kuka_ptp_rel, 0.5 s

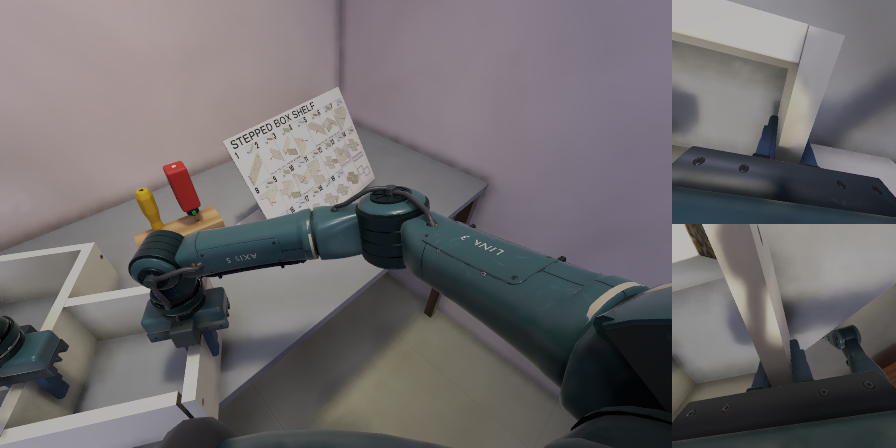R joints 71 -1 -93 71 -102 82 82, 425 79 66, -9 1 -100, -16 -99 0, 18. L joints 93 53 -123 94 -89 61 -149, 449 313 59, -5 1 -100, 16 99 0, 18. Torso joints 406. Base. Head -22 42. Camera 106 -32 581, 69 -28 -67, -37 -93 0

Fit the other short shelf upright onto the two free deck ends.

R: PTP_REL {A1 -0.44, A2 -0.47, A3 0.55, A4 -0.64, A5 -0.41, A6 -1.92, A7 -0.85}
R: GRIP(0.0)
L: PTP_REL {A1 -0.78, A2 0.13, A3 1.01, A4 -0.38, A5 2.05, A6 -0.62, A7 -2.42}
L: GRIP(0.0)
